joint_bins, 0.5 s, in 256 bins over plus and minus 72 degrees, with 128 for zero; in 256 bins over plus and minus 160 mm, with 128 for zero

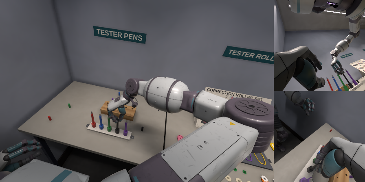R joints 122 51 -112 114 113 -53 -48, 574 -123 984, 1 -12 -99, -17 98 -12, 1, tips 22 47 152, 34 68 155, 8 70 154. L joints -36 9 16 137 147 -50 -123, 292 177 966, 78 -57 -26, -21 15 -97, 30, tips 22 -33 154, 30 -83 155, 6 -84 154. Torso joints 487. Base. Camera 74 -304 1598, 79 13 -60, 23 -97 8

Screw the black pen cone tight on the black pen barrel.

138 133 115 144 79 146 224 0 127 130 127 128 127 128 128 127 128 128 128 128 128 128 128 128 64 128 128 128 128 128 128 128 128 128 128 128 128 128
